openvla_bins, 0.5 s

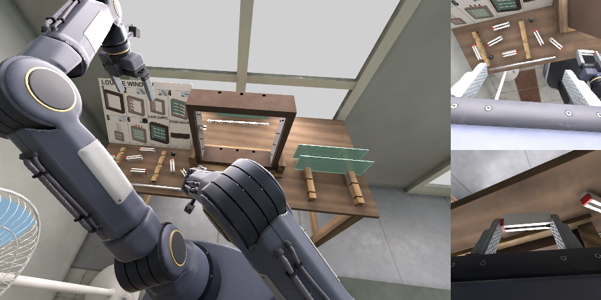R -59 141 780, 11 21 97, -92 -35 18, 69. L -283 -182 623, 0 62 78, 92 30 -24, 110. Base. Camera 751, 0 -62 -78

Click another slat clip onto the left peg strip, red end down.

123 99 92 163 65 136 137 128 128 128 128 128 128 255 128 128 128
